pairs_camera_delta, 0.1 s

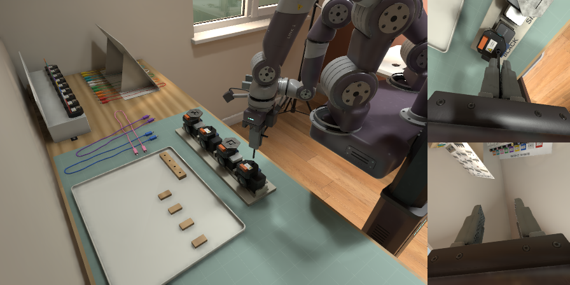R 129 -235 1050, -95 -19 25, -31 59 -74, 50. L 119 1 773, 0 78 62, 56 -51 65, 8. Base. Camera 657, 0 -79 -62

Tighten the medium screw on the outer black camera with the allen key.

R: position x=+0 y=+0 z=+0 | L: position x=+0 y=+0 z=+0 rotation rx=-0.4 ry=-0.4 rz=-0.5 grip=-8 | base forward=+0 left=+0 turn_left=+0.0
